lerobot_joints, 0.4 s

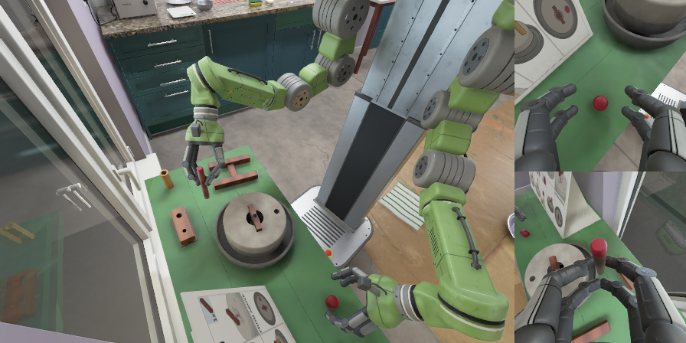R joints 9 -12 75 58 71 -113 82, 604 -142 201, 46 48 -74, 72 -69 0, 8, tips 18 -12 145, 18 12 146, -18 5 143, -18 -5 143. L joints 28 -21 75 45 76 -119 47, 513 259 59, 28 -51 -81, -87 -49 0, 70, tips 18 43 147, 18 -43 147, -18 -43 147, -18 42 147. Torso joints 689. Base. Camera 749 223 672, -43 -48 -76, -76 65 1
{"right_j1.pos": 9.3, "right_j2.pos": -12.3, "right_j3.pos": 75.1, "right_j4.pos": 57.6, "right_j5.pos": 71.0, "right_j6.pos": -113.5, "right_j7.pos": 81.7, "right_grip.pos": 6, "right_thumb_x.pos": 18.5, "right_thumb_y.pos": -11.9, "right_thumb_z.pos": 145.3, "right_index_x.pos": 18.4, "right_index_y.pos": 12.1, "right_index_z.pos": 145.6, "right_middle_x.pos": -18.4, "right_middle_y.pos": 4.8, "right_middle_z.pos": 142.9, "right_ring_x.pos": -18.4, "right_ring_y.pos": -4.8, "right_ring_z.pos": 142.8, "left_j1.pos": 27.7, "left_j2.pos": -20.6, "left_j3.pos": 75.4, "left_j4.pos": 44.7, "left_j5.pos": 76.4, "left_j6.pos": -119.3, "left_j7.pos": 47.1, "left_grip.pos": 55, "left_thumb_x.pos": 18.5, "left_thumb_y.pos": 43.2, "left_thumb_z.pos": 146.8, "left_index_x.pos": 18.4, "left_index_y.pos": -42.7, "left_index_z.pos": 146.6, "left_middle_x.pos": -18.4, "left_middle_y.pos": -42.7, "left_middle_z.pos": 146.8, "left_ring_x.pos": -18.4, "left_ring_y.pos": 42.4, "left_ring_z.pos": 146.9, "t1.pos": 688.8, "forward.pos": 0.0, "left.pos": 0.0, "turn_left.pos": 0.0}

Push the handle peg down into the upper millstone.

{"right_j1.pos": 6.1, "right_j2.pos": -17.3, "right_j3.pos": 80.9, "right_j4.pos": 56.5, "right_j5.pos": 83.9, "right_j6.pos": -125.0, "right_j7.pos": 78.6, "right_grip.pos": 0, "right_thumb_x.pos": 18.5, "right_thumb_y.pos": 16.3, "right_thumb_z.pos": 127.8, "right_index_x.pos": 18.4, "right_index_y.pos": -28.0, "right_index_z.pos": 118.2, "right_middle_x.pos": -18.4, "right_middle_y.pos": -27.2, "right_middle_z.pos": 118.9, "right_ring_x.pos": -18.4, "right_ring_y.pos": 27.8, "right_ring_z.pos": 119.0, "left_j1.pos": 27.7, "left_j2.pos": -20.6, "left_j3.pos": 75.4, "left_j4.pos": 44.7, "left_j5.pos": 76.4, "left_j6.pos": -119.2, "left_j7.pos": 47.1, "left_grip.pos": 56, "left_thumb_x.pos": 18.5, "left_thumb_y.pos": 43.4, "left_thumb_z.pos": 146.8, "left_index_x.pos": 18.4, "left_index_y.pos": -42.5, "left_index_z.pos": 146.8, "left_middle_x.pos": -18.4, "left_middle_y.pos": -42.6, "left_middle_z.pos": 146.8, "left_ring_x.pos": -18.4, "left_ring_y.pos": 42.8, "left_ring_z.pos": 146.9, "t1.pos": 688.8, "forward.pos": 0.0, "left.pos": 0.2, "turn_left.pos": 0.0}
